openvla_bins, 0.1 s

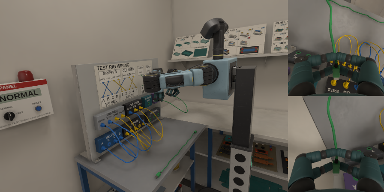R 255 14 1380, 7 97 25, -82 19 -54, 0, tips 19 -5 106, 19 5 106, -19 13 107, -19 -12 107. L 116 50 1166, 8 97 23, -33 24 -91, 0, tips 19 5 107, 19 -5 106, -19 -12 107, -19 13 107. Base. Camera 602, -8 -97 -23

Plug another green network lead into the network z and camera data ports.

119 131 126 127 114 125 0 128 128 128 128 128 128 128 128 128 128 128 128 129 128 136 129 141 131 1 128 128 128 128 128 128 128 128 128 128 128 128 128 128 128
